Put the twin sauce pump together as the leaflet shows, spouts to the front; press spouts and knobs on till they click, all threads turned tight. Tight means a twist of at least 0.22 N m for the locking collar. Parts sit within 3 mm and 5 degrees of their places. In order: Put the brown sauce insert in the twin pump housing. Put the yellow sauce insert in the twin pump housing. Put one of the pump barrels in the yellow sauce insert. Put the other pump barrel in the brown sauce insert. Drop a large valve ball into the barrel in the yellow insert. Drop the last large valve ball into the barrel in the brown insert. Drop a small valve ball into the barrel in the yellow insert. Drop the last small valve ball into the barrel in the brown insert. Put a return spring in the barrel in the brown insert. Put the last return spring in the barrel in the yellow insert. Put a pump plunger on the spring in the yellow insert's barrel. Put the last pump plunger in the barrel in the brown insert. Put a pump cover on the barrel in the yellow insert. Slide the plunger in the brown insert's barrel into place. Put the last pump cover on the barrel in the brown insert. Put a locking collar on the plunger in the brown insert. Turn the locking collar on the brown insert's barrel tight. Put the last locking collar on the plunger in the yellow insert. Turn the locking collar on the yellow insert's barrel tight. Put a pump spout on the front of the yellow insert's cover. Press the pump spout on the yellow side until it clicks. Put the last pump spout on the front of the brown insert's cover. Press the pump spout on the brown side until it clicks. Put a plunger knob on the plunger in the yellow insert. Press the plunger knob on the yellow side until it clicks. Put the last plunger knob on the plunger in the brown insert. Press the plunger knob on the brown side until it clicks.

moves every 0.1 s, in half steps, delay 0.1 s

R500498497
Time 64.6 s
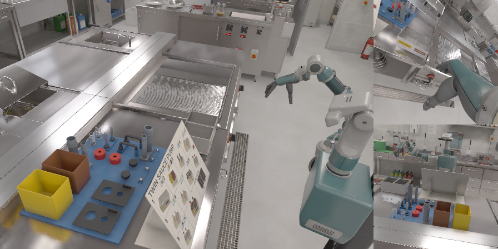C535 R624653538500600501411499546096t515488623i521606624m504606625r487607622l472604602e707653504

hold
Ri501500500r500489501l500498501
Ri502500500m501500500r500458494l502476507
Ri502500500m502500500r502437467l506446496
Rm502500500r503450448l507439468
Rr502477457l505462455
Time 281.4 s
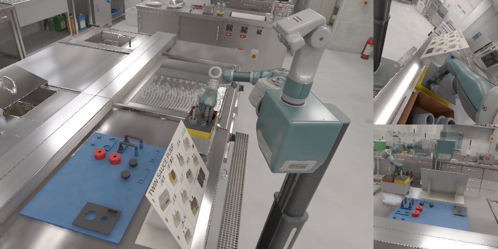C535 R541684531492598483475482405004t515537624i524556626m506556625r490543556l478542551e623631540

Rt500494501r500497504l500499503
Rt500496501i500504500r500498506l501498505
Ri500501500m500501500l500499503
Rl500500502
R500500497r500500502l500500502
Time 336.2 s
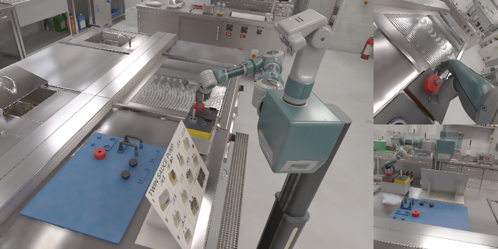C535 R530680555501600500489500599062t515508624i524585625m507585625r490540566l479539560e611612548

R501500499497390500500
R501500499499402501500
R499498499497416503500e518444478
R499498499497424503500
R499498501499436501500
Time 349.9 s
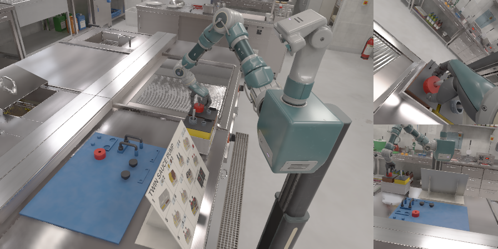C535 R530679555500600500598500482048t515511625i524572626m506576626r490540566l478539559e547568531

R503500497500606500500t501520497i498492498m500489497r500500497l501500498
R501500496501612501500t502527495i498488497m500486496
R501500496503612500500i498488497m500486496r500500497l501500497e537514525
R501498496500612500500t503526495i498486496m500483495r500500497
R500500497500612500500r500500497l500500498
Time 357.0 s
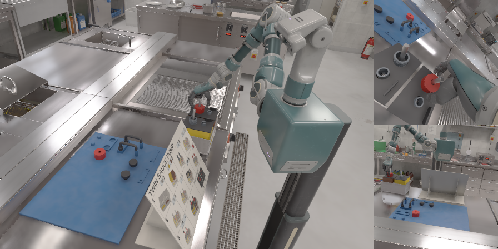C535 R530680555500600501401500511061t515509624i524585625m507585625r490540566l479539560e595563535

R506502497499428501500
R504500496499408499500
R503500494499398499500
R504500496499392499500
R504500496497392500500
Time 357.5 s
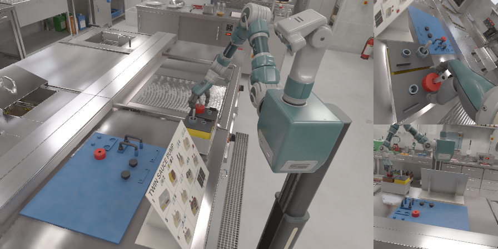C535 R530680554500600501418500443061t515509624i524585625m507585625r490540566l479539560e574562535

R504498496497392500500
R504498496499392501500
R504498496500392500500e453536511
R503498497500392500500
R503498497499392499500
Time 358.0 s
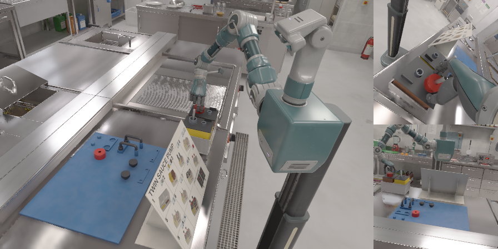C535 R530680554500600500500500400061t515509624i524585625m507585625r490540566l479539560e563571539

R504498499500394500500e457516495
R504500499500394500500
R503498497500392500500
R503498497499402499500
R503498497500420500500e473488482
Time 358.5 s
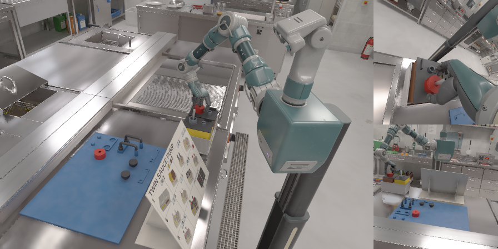C535 R530680554500600500582500442061t515509624i524585625m507585625r490540566l479539560e553572536

R504498499500446500500
R504498499500472500500
hold
R501500499
hold
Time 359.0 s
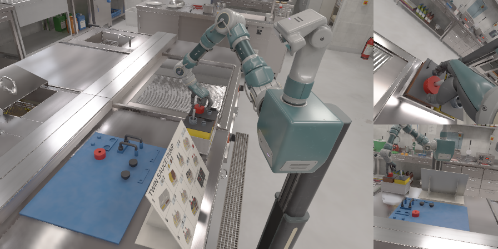C535 R531680554500600500596500472061t515509624i524585625m507585625r490540566l479539560e549570533

hold
hold
R501498496t500506500i500495500m500495500
R499498496
R499498496i500495500m500495500
Rt500504500i500495500m500495500
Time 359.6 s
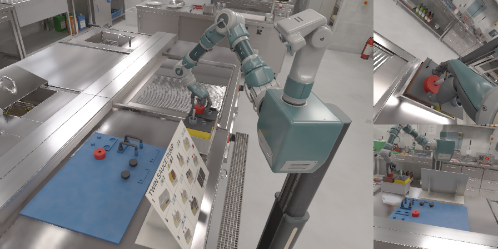C535 R530680553500600500596500472052t515513624i524580625m507581625r490540566l479539560e549570533

Rt500504500i500495500m500495500
Rt500499500i500495500m500495500
R503498497501504501500t500503500i500498500m500498499
R501498499501526501500t501514498i500495499m500494498r500500498l500500498
R501500499500552500500t502525495i499491498m499490497r500500497
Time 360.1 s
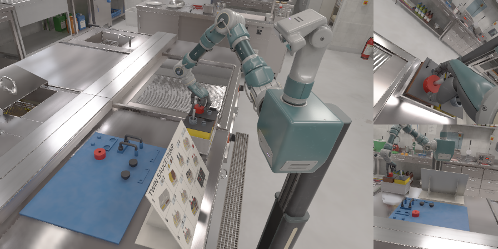C535 R530680553500600500595500469048t515514624i524576626m507577625r490540566l479539560e549570533

R503500500500582500500t502527495i499488498m499488497l501500497
R503500500500600500500t502527494i498486497m499486496r500500497e529522525
R504500499501610501500r500500497l501501497
R503500497501610501500
R501500499500610500500t504526494r500500497l500500498
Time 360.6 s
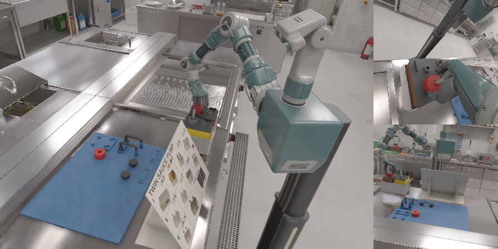C535 R530680554500600500536500407044t514517624i523576625m506577625r490540561l479540555e558573538

R500500500500610500500l500500498
R501500499501610499500r500501497l500500498e538480498
R501500499503610500500
R501500499503610500500t502526494r500501498l500501498
R501500499501612501500
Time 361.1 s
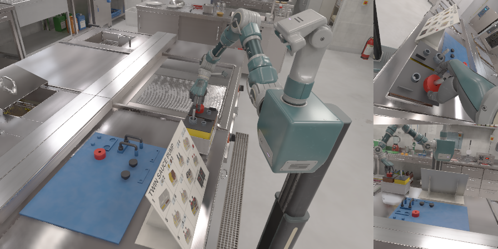C535 R530680554500600500451500413044t515517624i523576625m506576625r490541558l479540553e566569538

R501500499501612501500
R500500500501608501500m500487497r499501499l500501499e555474486
R500500500503600500500
R499498501503592500500
R499498501503576500500
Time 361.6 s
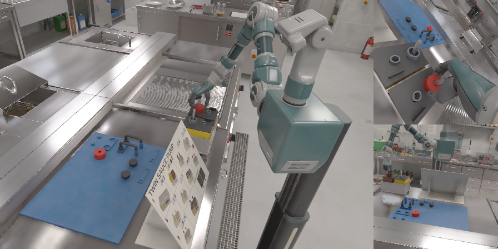C535 R530680554500600500401500488044t515517624i523576625m506576625r490542556l478542551e581561535

R503498500500552500500
R503498497500534500500
R500498497501526499500
R499498496501524499500
R499498496501524499500e551558508
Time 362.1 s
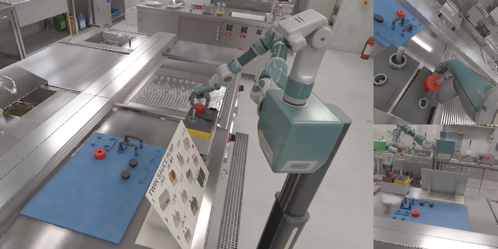C535 R530680555500600500405500530044t515517624i523576625m506576625r490542556l478542551e614578538

R499498496500526500500
R499498496500526500500e520532505
R499498499500528500500
R499500499501550499500
R499498499501582499500
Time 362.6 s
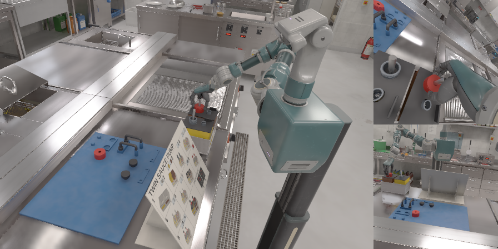C535 R530681555500600500414500550044t515517624i523575625m506576625r490542556l478542551e620586539

R499498499501602499500e467558534
R499498499501610499500
R499498499501600499500
R499498499501582499500
R500498497501552499500
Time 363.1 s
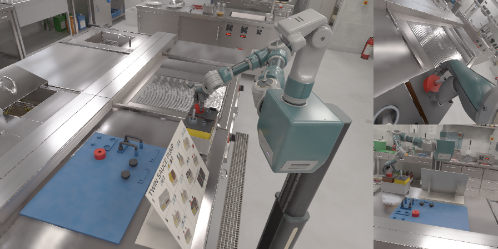C535 R530681555500600500486500599044t515517624i523575625m506576625r490542556l478542551e609601548

R501498496501524499500
hold
hold
hold
R501498499500512500500
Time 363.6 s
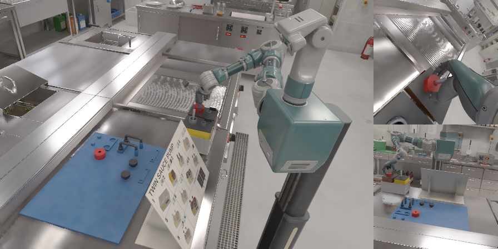C535 R530681555500600501497499600044t515517624i523575625m506576625r490542556l478542551e605602549

R500498497500526500500
R500498497500532500500
R500498497500530500500
R500498497500520500500
hold
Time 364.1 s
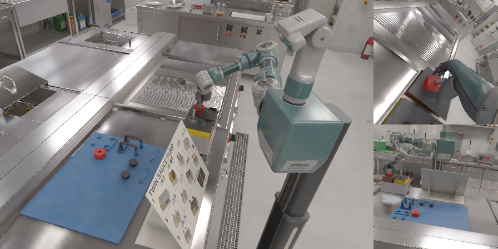C535 R530681555500600500518500598044t514517624i524575625m506577625r490542556l478542551e601604551

hold
hold
Rt505526494m500486496r500501500
R501498496500502500500
R501496496500514500500
R500496497500526500500
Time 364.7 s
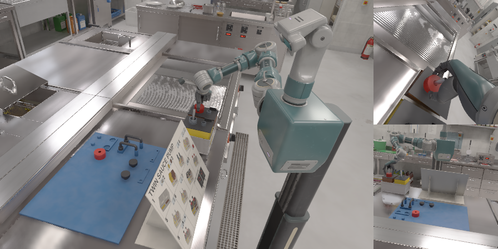C535 R530681555500600500520500598044t514517624i524575625m506577625r490543556l478542551e600605551

R500498497500532500500
R500498497500530500500
R501498496500520500500
Rt507526494
hold
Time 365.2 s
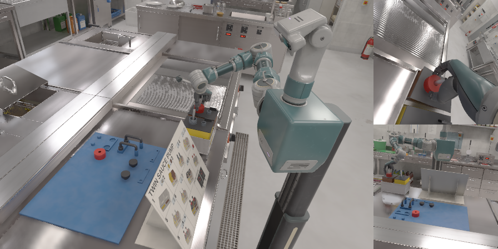C535 R530681555500600500540500592044t512517624i524575625m507577625r490543556l478542551e595607552

hold
R501498496500512500500
R501498496500520500500t509526494
R501498496500526500500
R503498497500524500500
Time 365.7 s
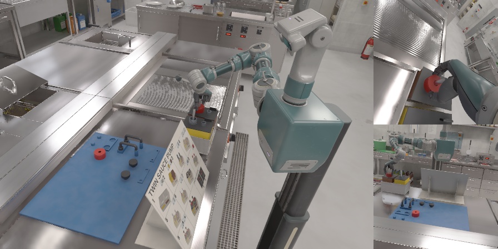C535 R530681555500600500546500589044t513518624i524575625m507577625r490543556l478542551e593607552

R503498494500518500500
hold
Rt511526494i497487498m499484496
hold
hold
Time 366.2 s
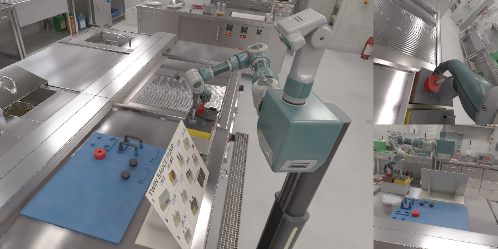C535 R530681555500600500556500583043t512518624i524575625m507578626r490543556l478542551e591608553

R504498496500506500500
R504498496499514499500
R504498496499520499500t512525494
R503498494500520500500
R503498494500516500500
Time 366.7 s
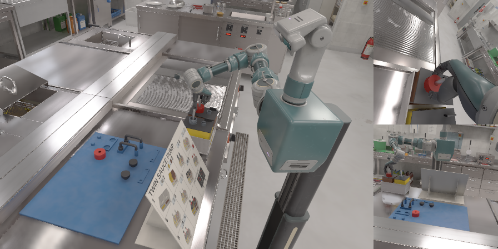C535 R530681555500600500561500580043t512518624i524575625m508578626r490543556l478542551e590609553

Rt513525493m497483495
R506498494
hold
hold
R506498494500510500500
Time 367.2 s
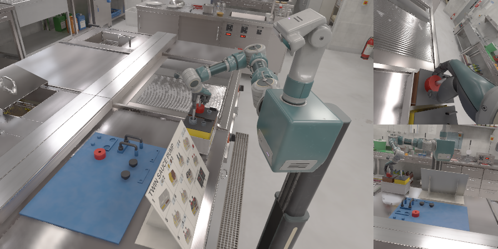C535 R529681555500600500565500576042t515519624i524574625m507578626r490543556l478542551e589609553

R506498494500516500500
R506498494500518500500
R506498494497518500500
hold
hold
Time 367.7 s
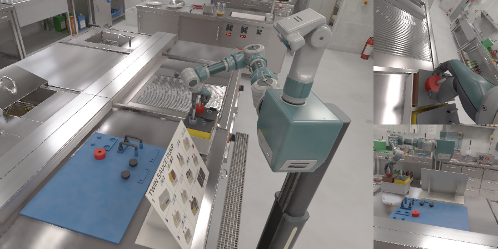C535 R529681556500600500571500571042t515519624i524573625m507578626r490543556l478542551e588610553

R506500494500504500500t501520495i498492498m500484495
hold
Rt499520495
R506498494t499516497i499494499m499487497
Rt500506499i500498500m500495499
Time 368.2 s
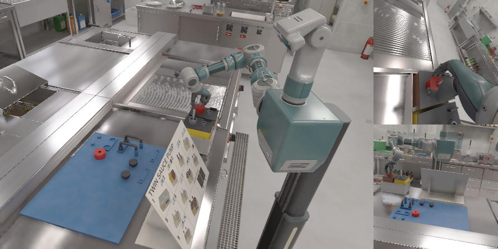C535 R529681555500600500573500569037t522522623i523570625m507576625r490543556l478542551e587610553

Rt501500500i500501500m500501500
Rt501499500i500501500m500501500
Rt500499500i499502500m500501500
Rt499498500i499502500m500502500
Rt498495500i499505500m500505500r500500501l500500501
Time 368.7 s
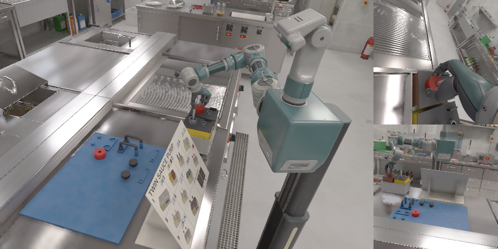C535 R530680555500600500573500568042t523519624i523573625m507579626r490543556l478542551e587610553

Rt494488500i500511500m500509500r500499502l500499504
Rt493489500i500512499m500506499r500498506l501497504
Rt495494501i501507500m500501500r500499504l500499504
Rt497499500i501501500l500500502
Rr500500502l500500502
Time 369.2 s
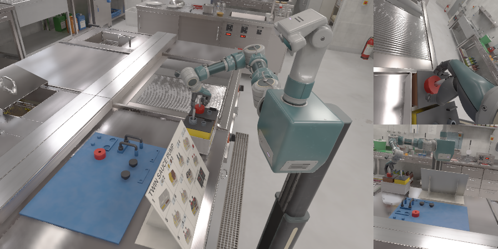C535 R530680555500600500573500568063t516508624i523586625m507586625r490541561l478540555e587610553

Rt499501500
Rr500500502l501500502
Rr500500502
Rr500500502l501500502
Rr500500502
hold
R503498497500488500500r500499501e511504500
R503498497500472500500l500500501
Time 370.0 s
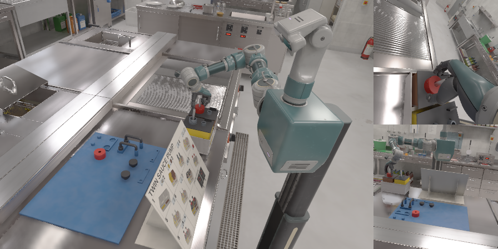C535 R530680555500600500573500568061t515509624i524585625m507585626r490541565l479539559e587610553

R503498497500454500500
R504498496500444500500
R504498493500438500500
R504496496500438500500
R504498496500438500500
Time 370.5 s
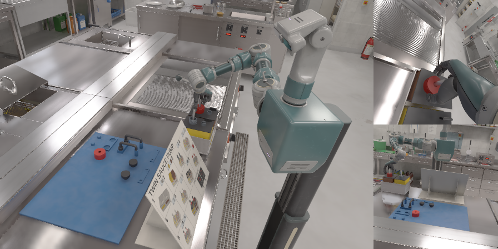C535 R530680555500600500542500591061t515509624i524585625m507585626r490540566l479539560e595607552

R503498497500438500500e556482485
R503498494500438500500
R501498496499438501500
R504498496499448501500
R503498497501460501500
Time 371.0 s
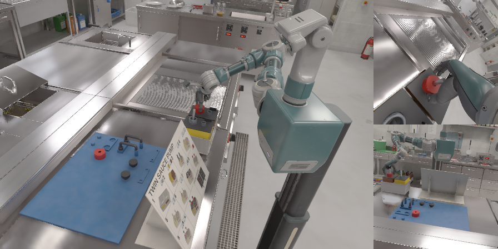C535 R531680554501600500488500599061t515509624i524585625m507585626r490540566l479539560e608602548

R500498497501476501500
R500500497500488500500
hold
hold
hold
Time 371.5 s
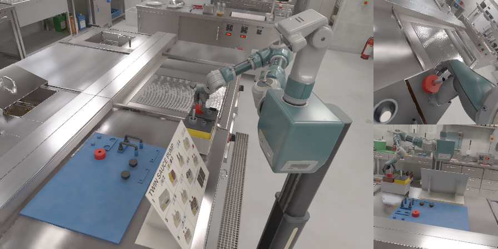C535 R531680554500600500468500595061t515509624i524585625m507585626r490540566l479539560e614598545

hold
hold
R497500497
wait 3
R497498494t500502500i500497500m500497499
R496498493t500505500i500495500m500494499
Ri500495500
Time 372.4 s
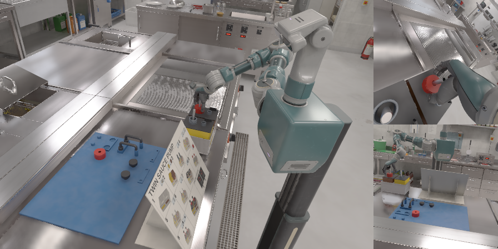C535 R531680554500600500468500595059t515510624i524583625m507583625r490540566l479539560e613599546

Rt500505500i500495500m500495500
Rt500504500i500495500m500495500
Rt500504500i500495500m500499500
Rt500504500i500495500m500501500
R501500496500502500500t499500500i499500500m500499500
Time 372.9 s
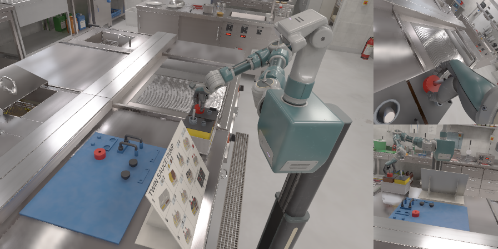C535 R530680554500600500468500595047t515515625i524577625m507578625r490540566l479539560e613599546

R500500497500514500500t500509499i499496500m499494499r500500499l500500499
R500500497500526500500t501519497i499491499m499490498r500500497l500500497
R499500499500532500500t502526494i499486497m499487496l501500497
R500500497500532500500t504525494r500500497
R501500499500522500500t507526494i498486497m499484496r500500497l501501498
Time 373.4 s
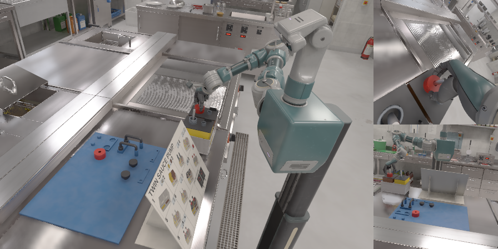C535 R530680553500600500482500598044t512518624i524575625m506578625r490540563l479539557e609601548

Rt509525494l501500498
Rt511525494r500500497l500500498
Rr500500497l500500498
hold
R501500496500510500500t512525494r500501498l500501498
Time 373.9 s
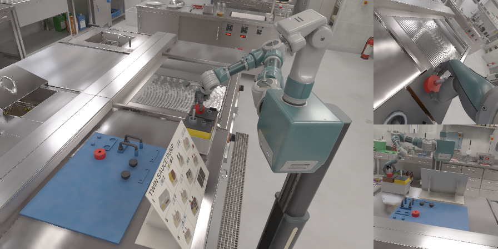C535 R530680554500600500491500600043t510519624i525575625m506578625r490540560l479540554e607602549

R501500496500522500500
R501500496500528500500t513525494i496486497r500501498l500501498
R504500496500530500500
R507500496500522497500
R508500494500512497500t507522494i496487497m499482495r499502499l500501499
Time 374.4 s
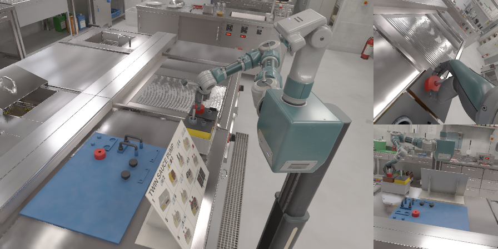C535 R529680554499600500505500600040t516521624i525573625m506579625r490541557l478541552e603603550

R510502496
hold
hold
R510502496499516499500
R510502496499526499500
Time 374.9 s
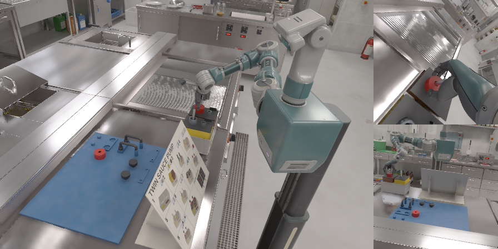C535 R529680554500600500509500600040t516522624i525573625m506579626r490543556l478542551e602604550

R508502494500530497500
R508504494500528497500
R511504494500520497500t503521495m500483495
hold
R513504493499506499500
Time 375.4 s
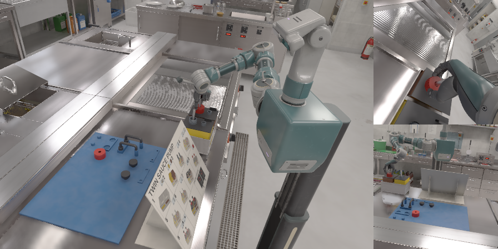C535 R528679554500600501528500596038t518521624i524571625m507578625r490543556l478542551e597606551

Re501506501
hold
hold
R511504494499516499500t503522494i498490498
R511504494499528499500
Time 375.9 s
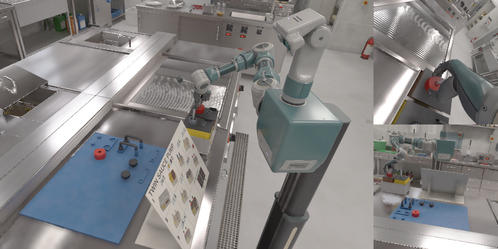C535 R528679554499600501528500596039t517521624i524571625m508578625r490543556l478542551e598606552

R511504494500536497500
R513504493499534496500
R515504493497524497500t501521494m497485496
hold
hold
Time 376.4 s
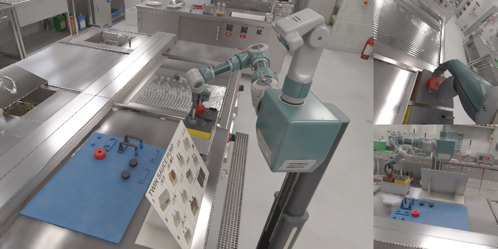C535 R528679555499600501549500587031t519526623i524568624m509578625r490543556l478542551e593608552

hold
R517504488499516496500
R517504488499528496500
R517506488497534497500
R515506487497534497500
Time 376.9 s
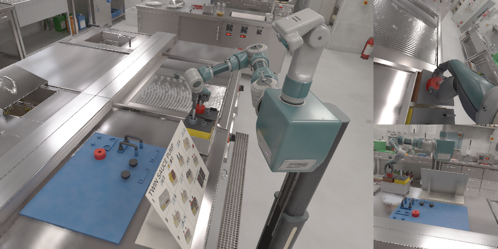C535 R528679555499600501556499583031t517527623i524568624m508579625r490543556l478542551e591609553

R517504486497524497500
hold
Rt501515496i499495499
hold
R512506484
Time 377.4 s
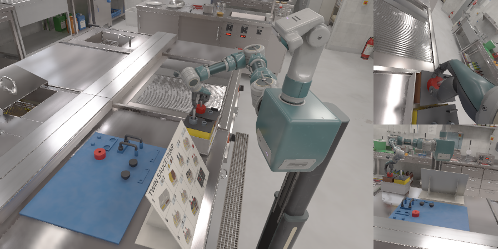C535 R529679555499600502567499574029t516529622i524566624m509579625r490543556l478542551e589610553

R512506484496512499500
R512506484496524499500
R512506484496532499500
R512506484496536499500
R512506481496528499500
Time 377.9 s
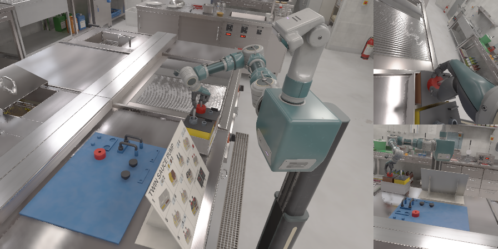C535 R529679556499600502575499566029t515529623i525566624m510580625r490543556l478542551e587610553

Rt503517495i498492498m496478496
R512508481496508499500i497492498
Rt503517495
hold
Rt501508498i498497499m497490499
